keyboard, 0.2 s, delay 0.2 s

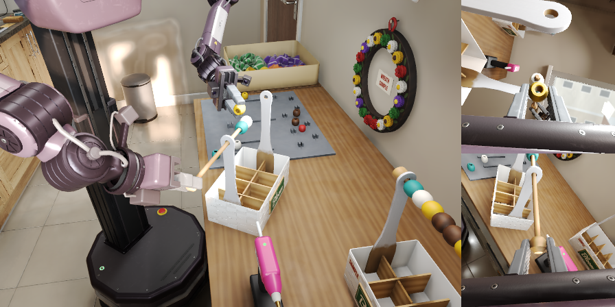R -93 386 459, 59 63 50, 81 -45 -38, 23. L 1 383 744, 36 13 -93, 16 -98 -8, 28. Base. Camera 656, -3 57 82, 100 5 0

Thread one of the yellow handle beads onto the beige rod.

R> x10 L> d7 f1 s3 x4
